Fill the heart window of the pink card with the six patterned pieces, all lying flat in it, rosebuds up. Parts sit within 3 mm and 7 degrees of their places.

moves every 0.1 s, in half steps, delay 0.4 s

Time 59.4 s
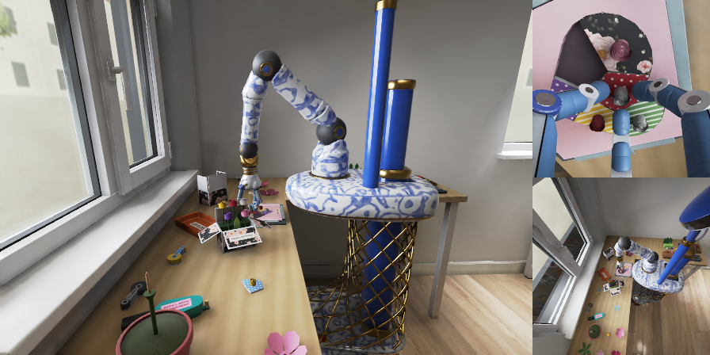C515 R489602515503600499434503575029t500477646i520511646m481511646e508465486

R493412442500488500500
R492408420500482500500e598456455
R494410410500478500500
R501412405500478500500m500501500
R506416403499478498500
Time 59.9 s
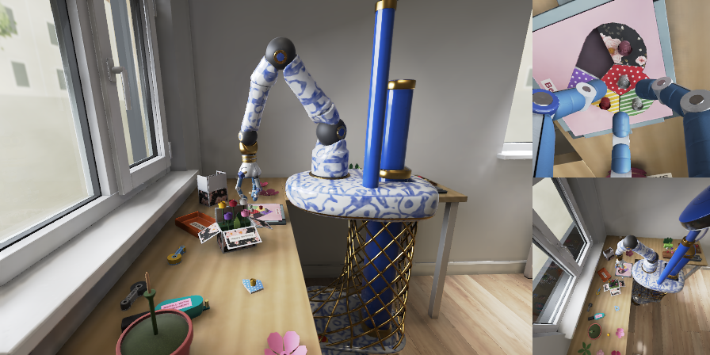C515 R489585508502600499430502572032t500476646i521512646m479512646e523455479

R512428396497478499500
R516446385498478501500
R517470378500478500500e544498480
R516488372500476500500e527510459
R511500370500476500500e516518449
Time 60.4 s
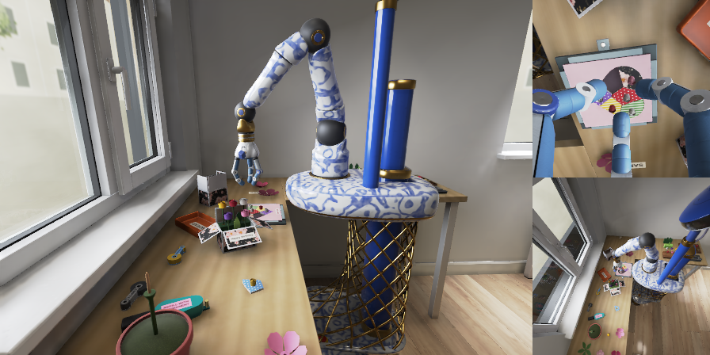C515 R489563484502600499418502557032t500476646i521512646m479512646e548445477

R509506371498478501500e509524448
R508518373498478501500e503532439
R507534376498478501500e498540433
R504548379498478501500e491548427
R504556384496478502500e488554431
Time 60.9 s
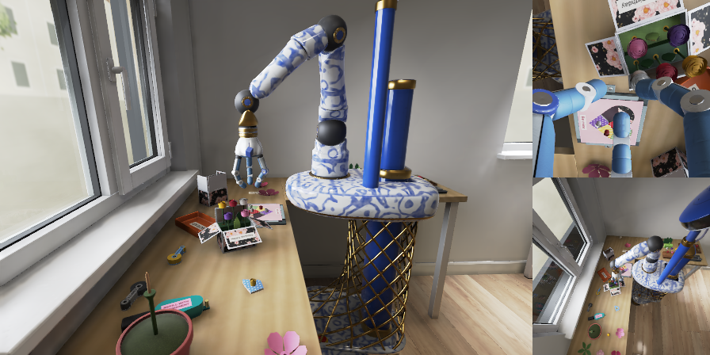C515 R493559451501600501408501539032t500476646i521512646m479512646e555448467

R505560386496476502500e487558433
R504562388498478501500e486562436
R503558397498482501500e488562444
R504552412496486502500e490558454
R504544432496490502500
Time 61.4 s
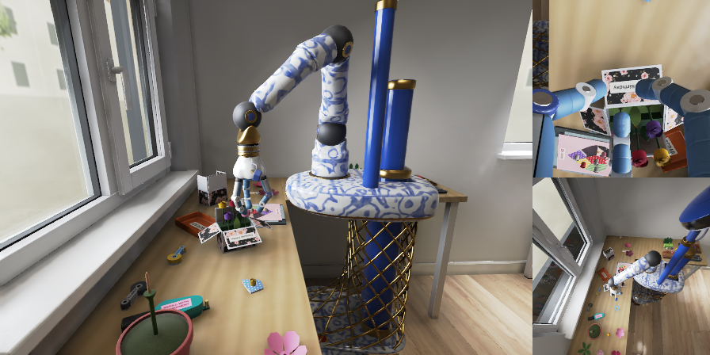C515 R495571420500600501402500519032t500476646i521512646m479512646e554461448

R501536453
R499526470497498499500
R499518483
R499510494
hold
